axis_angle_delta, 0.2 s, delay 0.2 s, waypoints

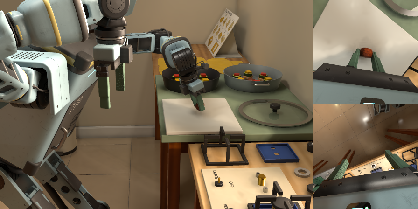R 339 -365 311, 0 0 -100, 0 100 0, 110. L 485 269 46, 29 20 -93, 57 -82 -1, 34. Base. Camera 606 -1213 629, -18 91 -36, 98 19 0

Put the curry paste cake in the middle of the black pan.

right position: 0.0 0.0 0.0
left position: 0.1 0.1 0.0; rotation: -0.58 0.82 0.00 17.4; gripper: 3.2
base: 0.0 0.0 0.0
